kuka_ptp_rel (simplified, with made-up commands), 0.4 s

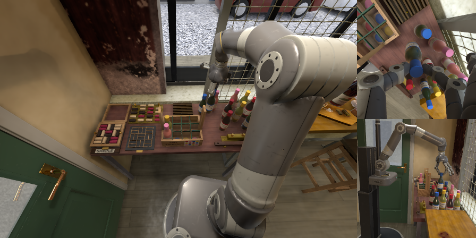R joints -2 21 9 91 -28 74 15, 638 73 1147, 10 -4 -99, 92 -38 11, 20, tips 0 -24 175, 30 104 172, 0 19 177, -30 101 174. Torso joints 803. Base. Camera 13 170 1664, 59 11 -80, 18 -98 0

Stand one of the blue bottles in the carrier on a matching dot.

PTP_REL {A1 -6.53, A2 -5.20, A3 2.14, A4 5.42, A5 -0.76, A6 0.49, A7 8.93}
GRIP(5.3)
SET_index({index_x 0.0, index_y -5.6, index_z 3.0})
SET_ring({ring_x 0.0, ring_y -4.2, ring_z 1.9})
